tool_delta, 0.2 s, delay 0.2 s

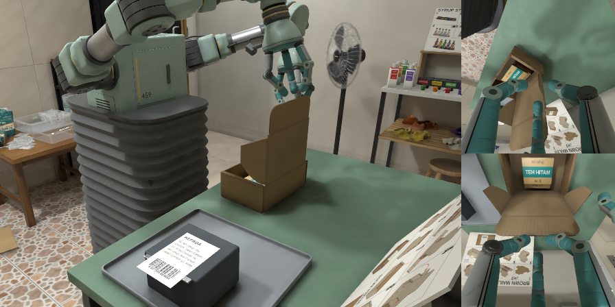R 144 168 814, 26 94 -22, 92 -17 36, 30, tips 0 -23 146, 20 12 146, -20 11 147. L 181 245 970, 6 95 -31, 87 10 47, 40, tips 0 28 147, 24 -14 147, -24 -14 146. Base. Camera 454, 0 38 93, 100 -1 0

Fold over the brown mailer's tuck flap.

R514490530501500500484t500509500i493496500m507495500 L500501500500500500501t500501501i499500500m501501500 B500500500
